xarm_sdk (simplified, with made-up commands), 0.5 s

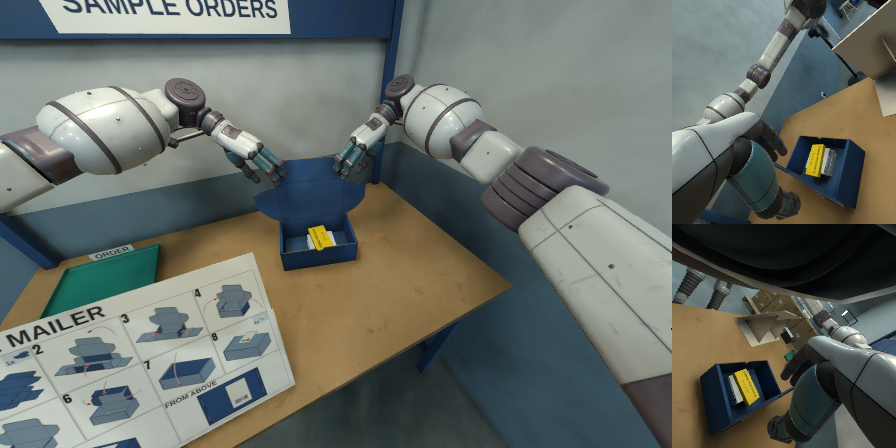R 860 -10 248, 2 38 -92, -78 59 23, 64, tips 21 16 153, 30 100 155, 6 100 155. L 796 238 250, 20 -31 -93, 40 89 -21, 64, tips 21 -16 153, 30 -101 155, 6 -101 155. Base. Head 3 40. Camera 227 6 567, 76 4 -64, 5 -100 0
right.set_servo_cartesian([860.1, -10.0, 248.2, 166.1, 17.8, -131.5])
right.set_gripper_position(454)
right.move_thumb(21.3, 16.0, 153.4)
right.move_index(29.7, 99.7, 154.7)
right.move_middle(6.2, 100.2, 154.7)
left.set_servo_cartesian([795.7, 238.1, 250.2, -167.1, 17.8, 160.0])
left.set_gripper_position(460)
left.move_thumb(21.3, -15.9, 153.3)
left.move_index(29.9, -100.6, 154.6)
left.move_middle(5.6, -100.8, 154.7)
base.move(0.0, 0.0, 0.0)
head.move(2.9, 40.0)

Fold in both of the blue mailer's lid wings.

right.set_servo_cartesian([860.4, -10.5, 247.3, 166.9, 17.7, -131.3])
right.set_gripper_position(459)
right.move_thumb(21.1, 15.8, 153.4)
right.move_index(29.7, 99.8, 154.7)
right.move_middle(5.2, 100.2, 154.7)
left.set_servo_cartesian([796.0, 236.8, 249.4, -167.4, 17.8, 160.0])
left.set_gripper_position(461)
left.move_thumb(21.3, -15.7, 153.3)
left.move_index(29.7, -100.4, 154.6)
left.move_middle(5.6, -100.9, 154.7)
base.move(0.1, -0.1, 0.0)
